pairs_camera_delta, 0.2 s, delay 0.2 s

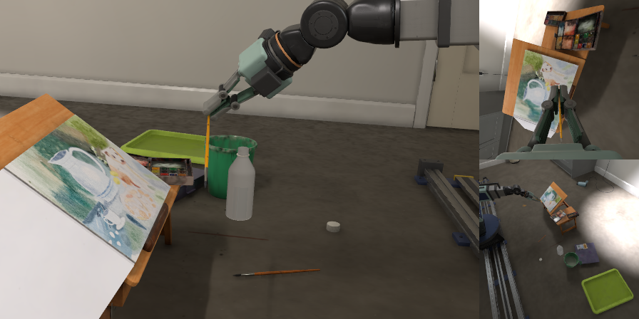R -41 -83 1003, -74 53 42, 67 57 48, 2. Base. Camera 614, 7 -95 -30

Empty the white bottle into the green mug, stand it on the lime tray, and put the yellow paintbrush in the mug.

position x=+0 y=+0 z=+0 rotation rx=-0.1 ry=+0.0 rz=+0.0 grip=-2 | base forward=+0 left=-40 turn_left=-1.3
